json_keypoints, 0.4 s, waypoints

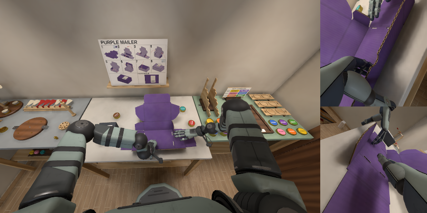R 434 -223 11, 5 17 -98, 24 95 18, 25, tips 47 87 63, 23 121 81, 4 129 85, -15 122 81. L 373 7 21, -12 5 -99, -92 37 13, 80, tips 13 7 104, 18 -86 105, 4 -86 105, -10 -86 102. Base. Camera 128 -8 725, 66 -8 -75, -11 -99 0
{"right": {"points": [427.8, -243.7, 129.1, 428.4, -244.6, 7.0, 439.2, -201.3, 15.2], "thumb": [46.5, 87.0, 62.5], "index": [22.6, 120.8, 81.3], "middle": [4.0, 129.3, 85.1], "ring": [-14.7, 122.4, 81.4]}, "left": {"points": [387.8, 0.9, 139.9, 327.3, 25.8, 27.5, 419.5, -11.4, 14.4], "thumb": [13.1, 7.1, 104.0], "index": [17.7, -85.5, 105.2], "middle": [3.8, -86.0, 105.3], "ring": [-10.2, -86.0, 101.9]}, "base": [0.0, 0.0, 0.000]}

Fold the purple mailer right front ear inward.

{"right": {"points": [387.1, -311.1, 121.2, 387.4, -311.7, -0.8, 398.0, -268.6, 7.3], "thumb": [46.9, 86.7, 62.7], "index": [22.9, 120.1, 81.2], "middle": [3.6, 128.8, 85.5], "ring": [-14.7, 121.4, 81.4]}, "left": {"points": [391.4, -0.4, 129.6, 326.3, 26.4, 20.2, 417.9, -11.2, 2.7], "thumb": [13.1, 7.2, 104.0], "index": [17.7, -85.2, 104.8], "middle": [5.4, -100.7, 103.4], "ring": [-10.3, -86.0, 101.8]}, "base": [0.0, 0.1, 0.000]}
